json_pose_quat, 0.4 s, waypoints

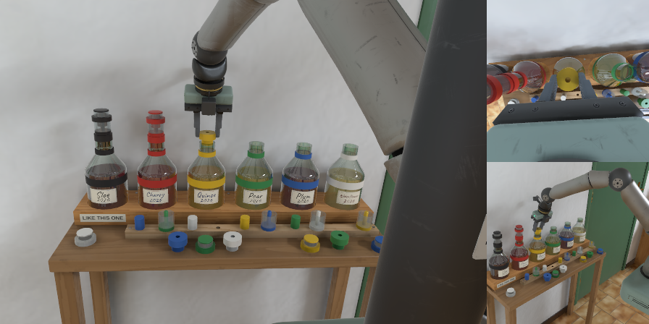R 668 235 977, 34 -1 -94, -3 -100 0, 39. Base. Camera -205 273 1228, 92 -14 -35, -13 -99 6
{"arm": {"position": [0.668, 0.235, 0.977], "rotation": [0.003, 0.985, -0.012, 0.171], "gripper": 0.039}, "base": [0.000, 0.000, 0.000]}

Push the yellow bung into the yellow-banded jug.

{"arm": {"position": [0.668, 0.235, 0.951], "rotation": [0.003, 0.985, -0.012, 0.173], "gripper": 0.029}}
